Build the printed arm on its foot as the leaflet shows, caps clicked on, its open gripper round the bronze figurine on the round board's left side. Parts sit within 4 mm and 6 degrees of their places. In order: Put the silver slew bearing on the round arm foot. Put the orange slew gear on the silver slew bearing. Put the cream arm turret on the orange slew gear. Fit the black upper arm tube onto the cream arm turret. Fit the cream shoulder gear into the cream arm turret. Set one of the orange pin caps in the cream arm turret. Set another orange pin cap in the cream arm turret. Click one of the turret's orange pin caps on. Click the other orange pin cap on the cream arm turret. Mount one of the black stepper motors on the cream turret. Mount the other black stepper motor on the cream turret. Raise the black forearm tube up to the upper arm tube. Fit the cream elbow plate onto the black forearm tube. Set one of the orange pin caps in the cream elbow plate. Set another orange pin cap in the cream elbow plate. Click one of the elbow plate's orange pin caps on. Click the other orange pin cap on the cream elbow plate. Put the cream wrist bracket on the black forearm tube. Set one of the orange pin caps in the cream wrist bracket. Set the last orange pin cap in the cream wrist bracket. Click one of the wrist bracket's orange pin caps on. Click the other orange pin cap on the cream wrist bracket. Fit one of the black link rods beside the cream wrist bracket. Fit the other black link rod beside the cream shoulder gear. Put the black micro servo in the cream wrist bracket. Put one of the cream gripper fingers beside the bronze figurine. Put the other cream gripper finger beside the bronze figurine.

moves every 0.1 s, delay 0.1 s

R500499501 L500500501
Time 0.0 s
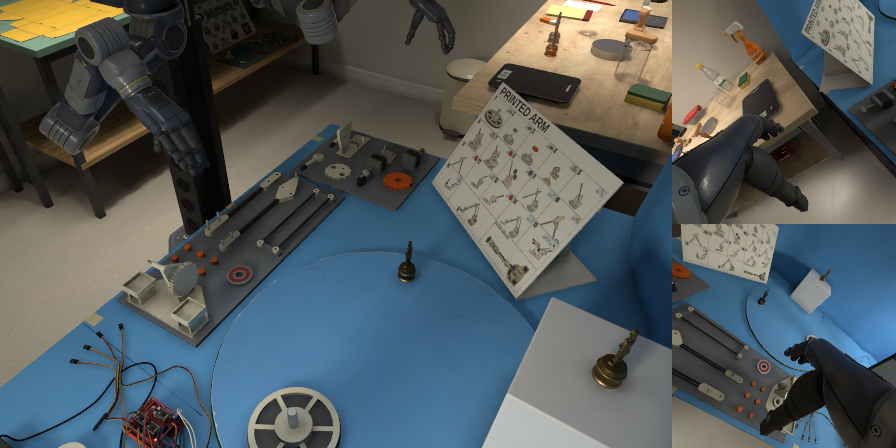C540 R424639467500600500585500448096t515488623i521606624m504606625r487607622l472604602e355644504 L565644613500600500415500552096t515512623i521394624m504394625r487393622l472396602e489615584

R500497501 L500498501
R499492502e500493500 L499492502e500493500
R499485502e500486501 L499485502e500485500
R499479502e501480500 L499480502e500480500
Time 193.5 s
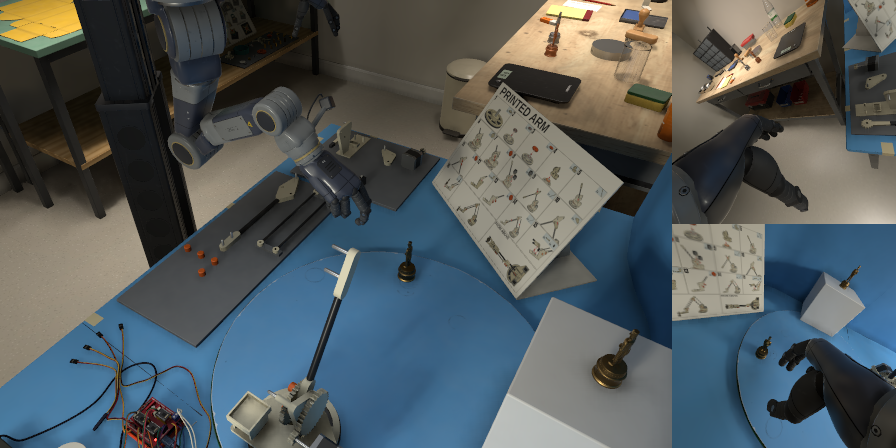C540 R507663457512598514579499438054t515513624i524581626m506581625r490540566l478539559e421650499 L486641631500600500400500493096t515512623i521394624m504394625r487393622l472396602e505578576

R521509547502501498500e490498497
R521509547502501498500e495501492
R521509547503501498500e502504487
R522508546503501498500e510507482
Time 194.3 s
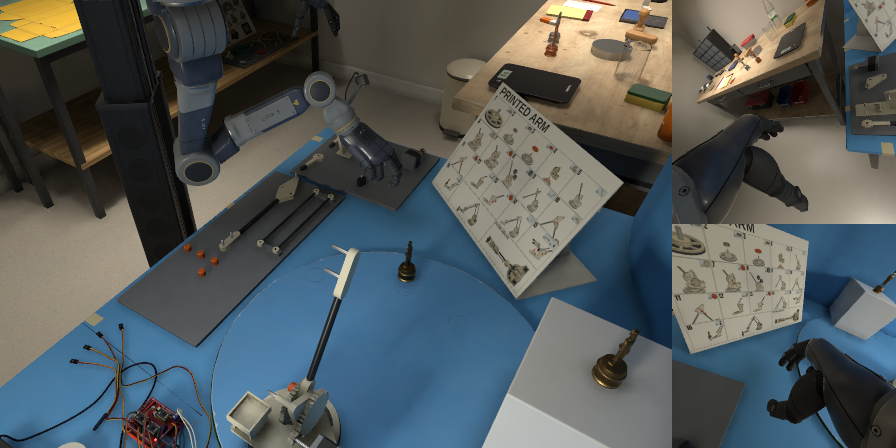C540 R526670495517597519577499436054t515513624i524581626m506581625r490540566l478539559e428655483 L486641631500600500400500493096t515512623i521394624m504394625r487393622l472396602e505578576

R507505520e542502440
R508505519502500500500e547495449
R512504528503500499500e553491467
R515505534502501499500
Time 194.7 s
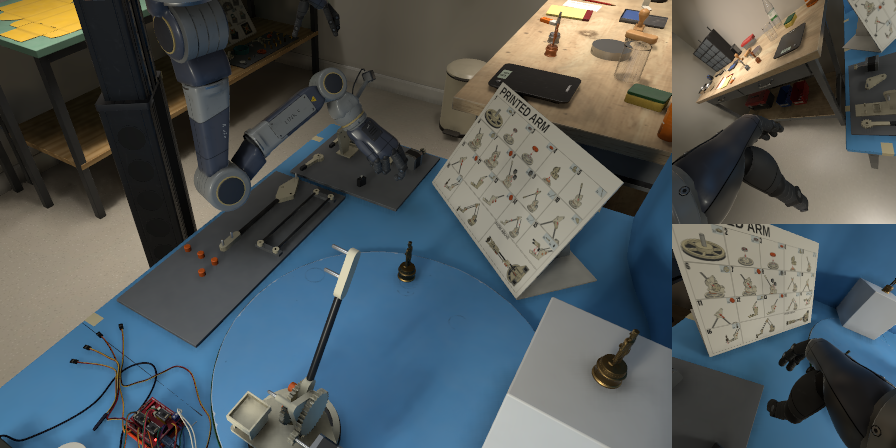C540 R530672505518596521576500435054t515513624i524581626m506581625r490540566l478539559e448653461 L486641631500600500400500493096t515512623i521394624m504394625r487393622l472396602e505578576

R518506540502501499500
R520507544502501498500
R521507547502501498500
R521507548503501498500e543482524
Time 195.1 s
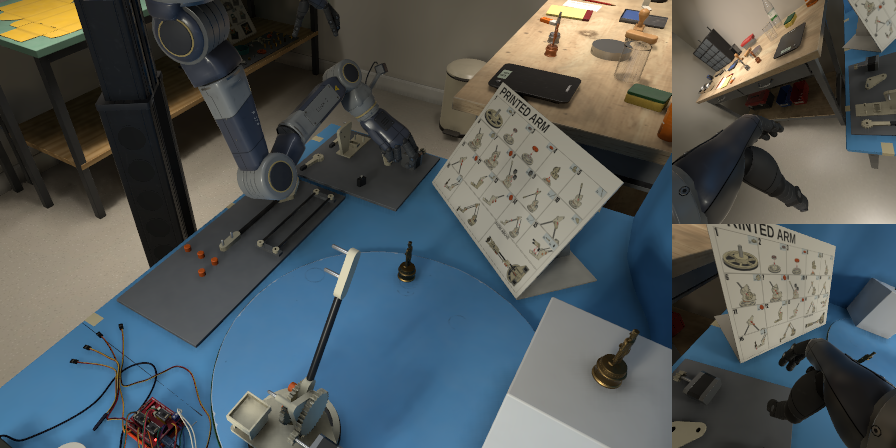C540 R541676527521595523575500433054t515513624i524581626m506581625r490540566l478539559e470647466 L486641631500600500400500493096t515512623i521394624m504394625r487393622l472396602e505578576

R520508546
R518510542502500499500
R514512535502500499500
R511513526502500498500
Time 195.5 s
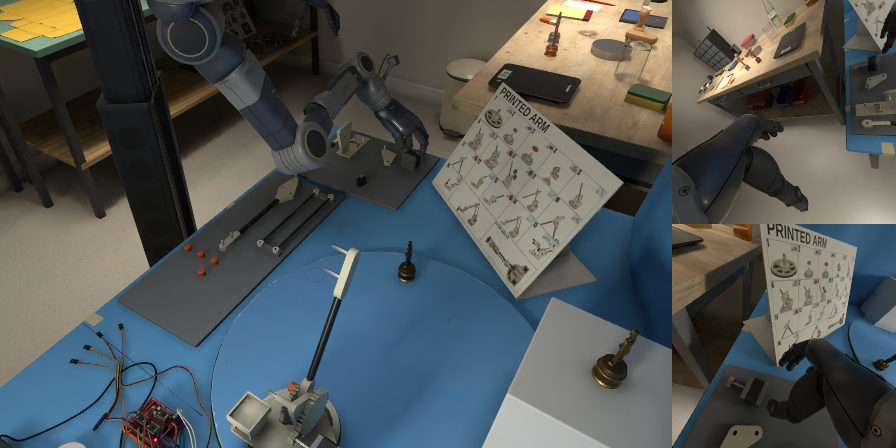C540 R549680543522594525574500433054t515513624i524581626m506581625r490540566l478539559e483640478 L486641631500600500400500493096t515512623i521394624m504394625r487393622l472396602e505578576

R507512516
R502510506
R500506501
R499503499
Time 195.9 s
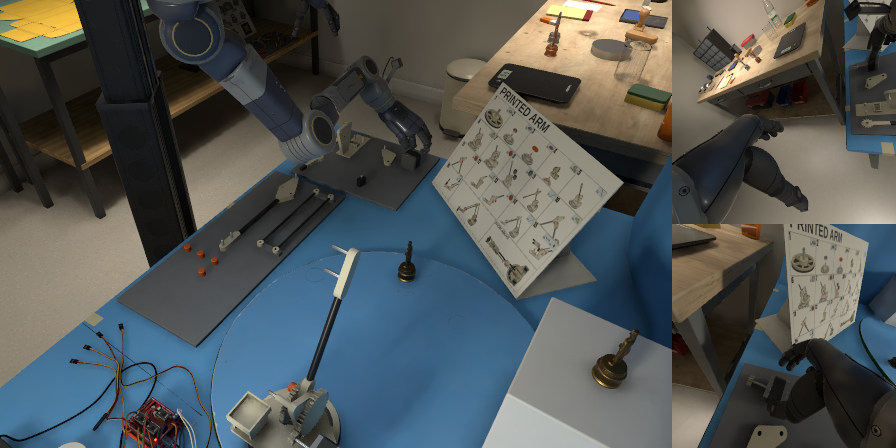C540 R551684548523594525574500433054t515513624i524581626m506581625r490540566l478539559e484639482 L486641631500600500400500493096t515512623i521394624m504394625r487393622l472396602e505578576

hold
hold
R499499499
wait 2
R499500498
R499500497
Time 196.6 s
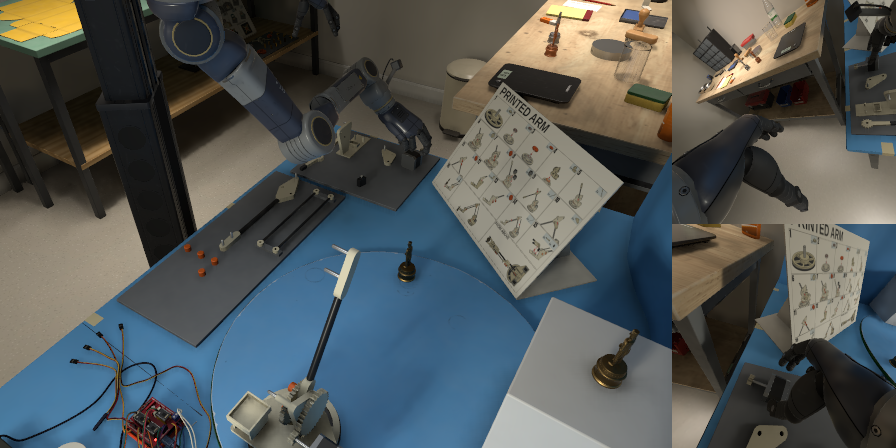C540 R551685548523594526574500433054t515513624i524581626m506581625r490540566l478539559e484639482 L486641631500600500400500493096t515512623i521394624m504394625r487393622l472396602e505578576

hold
hold
hold
R499505500
R499511500
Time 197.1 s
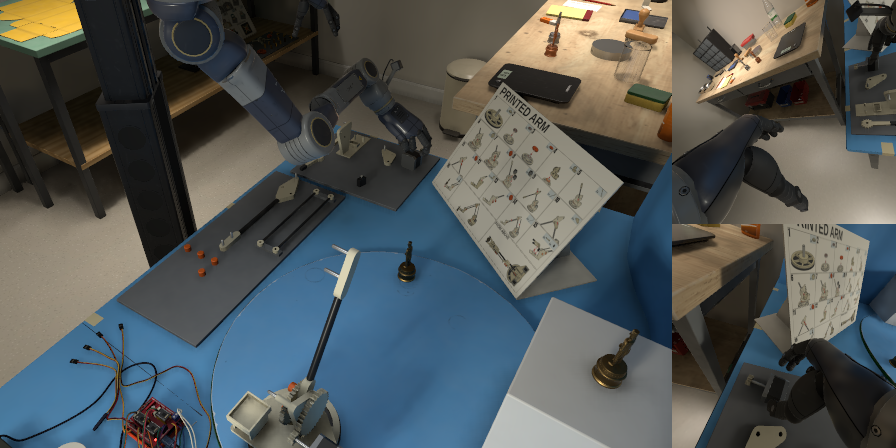C540 R551685547523594526574500433054t515513624i524581626m506581625r490540566l478539559e484640482 L486641631500600500400500493096t515512623i521394624m504394625r487393622l472396602e505578576

R499515499500500501500
R500517499
R499513499e502499502
R499508500
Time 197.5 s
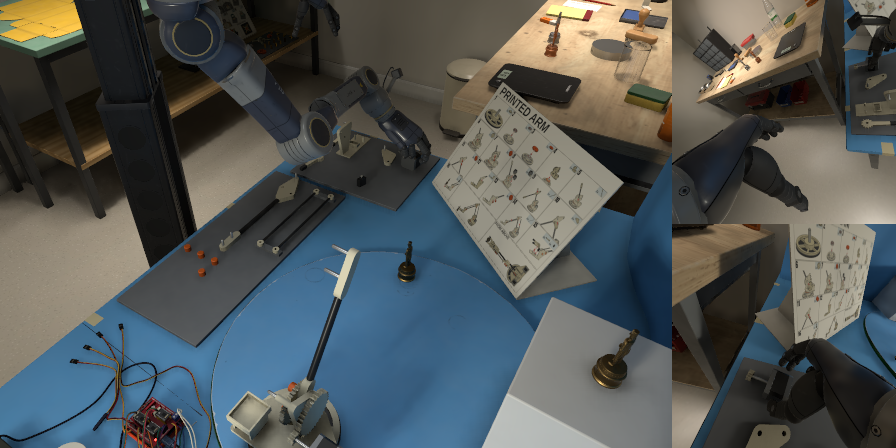C540 R551693548522594526574501433054t515513624i524581626m506581625r490540566l478539559e483640483 L486641631500600500400500493096t515512623i521394624m504394625r487393622l472396602e505578576

hold
hold
hold
Rt500506500i500495500m500495500
hold
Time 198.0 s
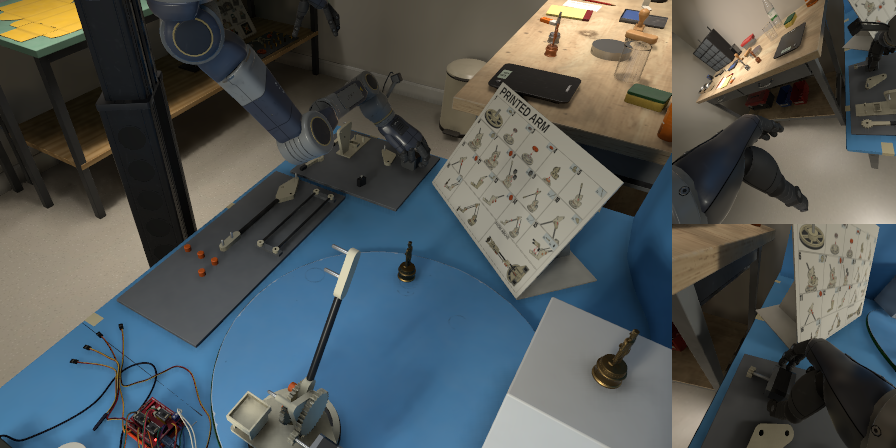C540 R551693548522594526574501433053t515513624i524581626m506581625r490540566l478539559e483640483 L486641631500600500400500493096t515512623i521394624m504394625r487393622l472396602e505578576

Ri500495500m500495500
Rt500504500i500494500m500495500
Rt500504500i500494500m500495500
Rt500499500i500494500m500495500
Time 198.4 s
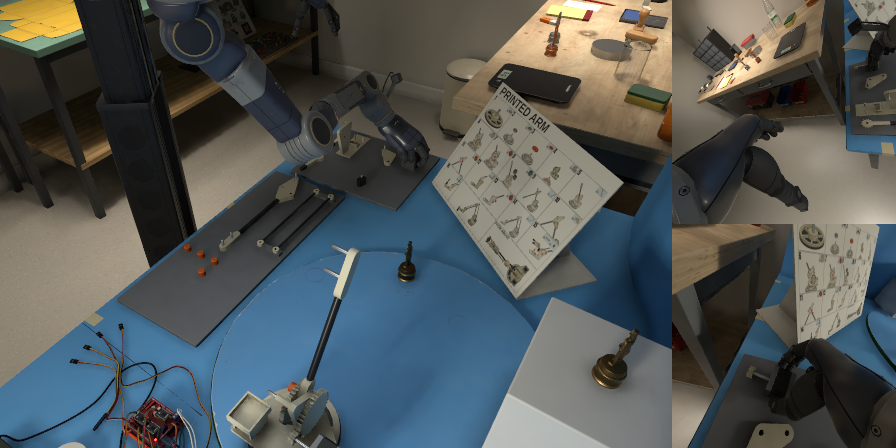C540 R551693548522594526574501433041t515518624i524574626m506574625r490540566l478539559e483640483 L486641631500600500400500493096t515512623i521394624m504394625r487393622l472396602e505578576

Rt499500500i500498500m500501500
Rt500511498i499494499m500496499r500500499l501500499
Rt502523495i498490497m500492497r500500497l501500497
Rt503530492i498485496m499487496
R499498499r500500497
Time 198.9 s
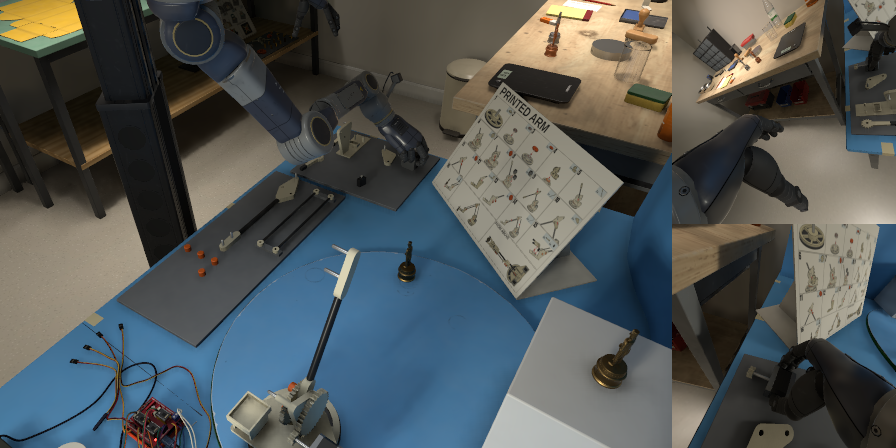C540 R551693548522594526574501433036t515521624i524572625m506572625r490540563l479539557e483640483 L486641631500600500400500493096t515512623i521394624m504394625r487393622l472396602e505578576

R499496498t503528492i499484496m499486496r500500497l500500498
R499492498m500487496l501500498
R499486499r500500497l501501498
R497481495500502500500t503529492r500501497l500501498
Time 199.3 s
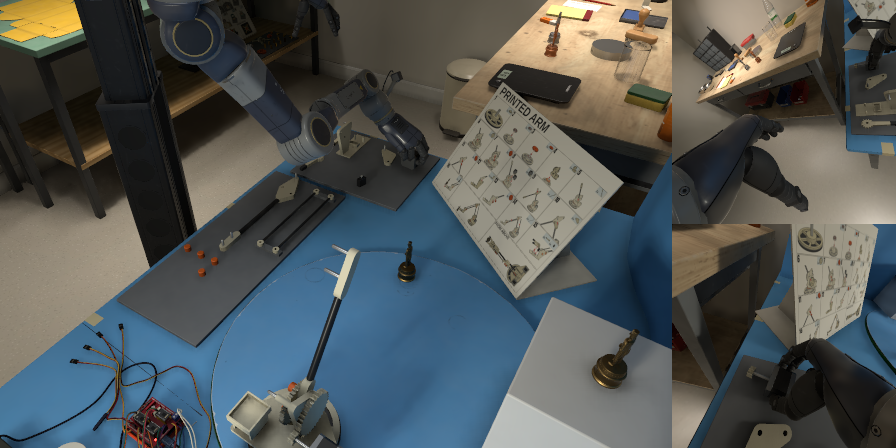C540 R551691547522594526574501433036t515520624i524571625m506572625r490540560l479540555e483640482 L486641631500600500400500493096t515512623i521394624m504394625r487393622l472396602e505578576

R494478488500503500500
R490480479500504500500r500501497l500500498
R486483470500506500500
R482485462500508500500r500501498l500501498e483511477
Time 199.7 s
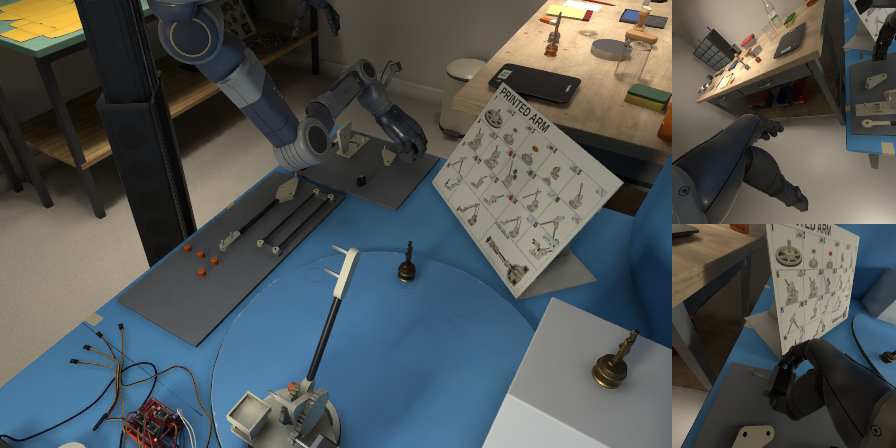C540 R547682539524594524569501428036t515520624i524571625m506572625r490541557l479540552e480643476 L486641631500600500400500493096t515512623i521394624m504394625r487393622l472396602e505578576

R479488456500509500500e477513476
R478490453500510500500e470515478
R478491453500510500500r499502499e466515481
R478491453500510500500e463513485
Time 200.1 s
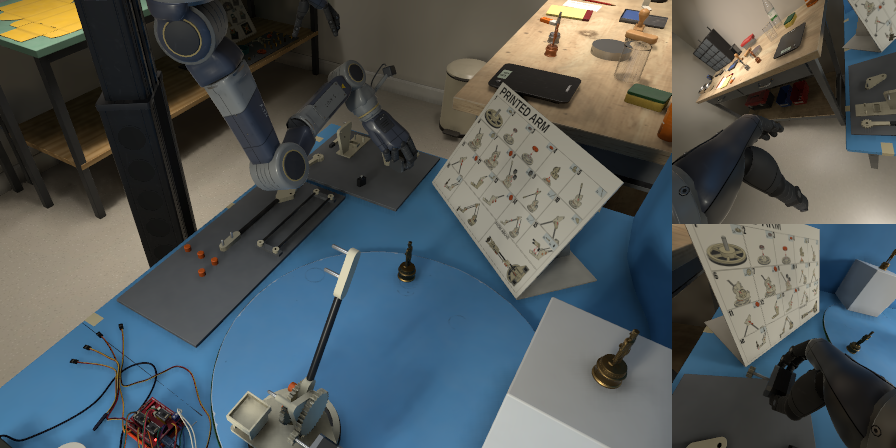C540 R537677516527594521557501418036t515520624i524571625m506572625r490543556l478541551e467649466 L486641631500600500400500493096t515512623i521394624m504394625r487393622l472396602e505578576

R477491453500511501500
R477490453500511501500
R478491452499510500500
R478491453499510500500
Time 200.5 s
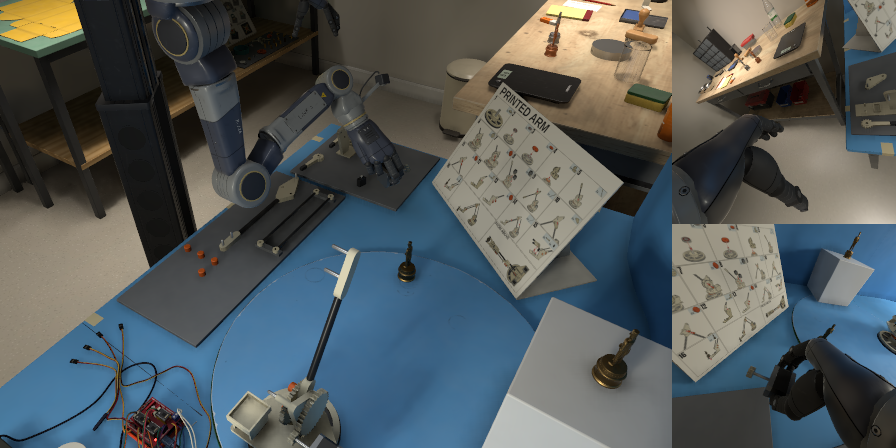C540 R528674498529594517545502411036t515520624i524571625m506572625r490543556l478542551e445655466 L486641631500600500400500493096t515512623i521394624m504394625r487393622l472396602e505578576

R477491454500510500500
R477491453500510500500
R478491453499510500500
R478491452499510500500
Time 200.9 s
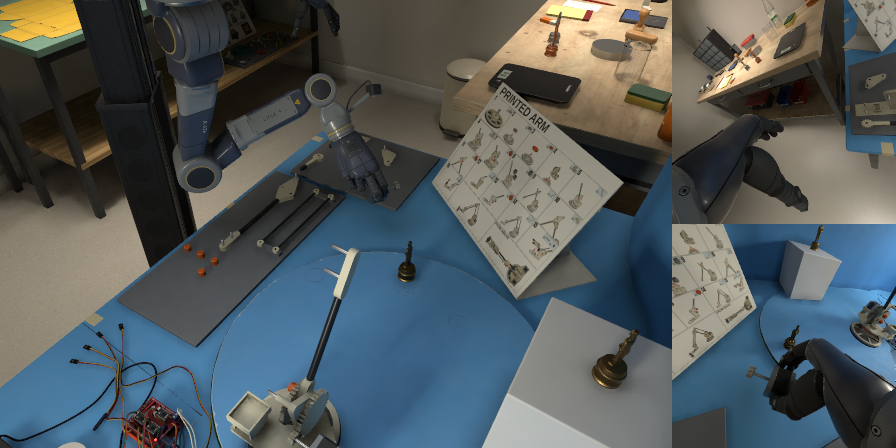C540 R517670475531594512529503404036t515520624i524571625m506572625r490543556l478542551e423654485 L486641631500600500400500493096t515512623i521394624m504394625r487393622l472396602e505578576

R477491452499510500500
R477491453499510500500
R478490453500511500500
R478490453500511500500
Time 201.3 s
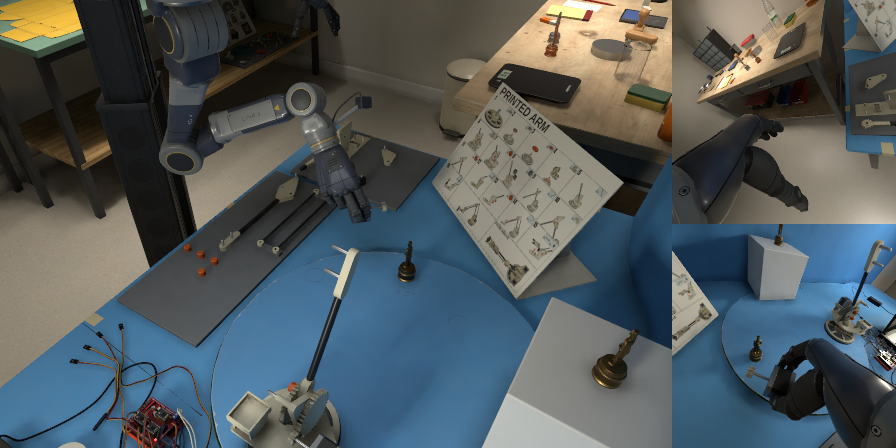C540 R509666456532594507515503401036t515520624i524571625m506572625r490543556l478542551e418651494 L486641631500600500400500493096t515512623i521394624m504394625r487393622l472396602e505578576

R478490454500510501500e509500508
R478490454500510501500e513503503
R478490453499510500500
R478490453499510500500
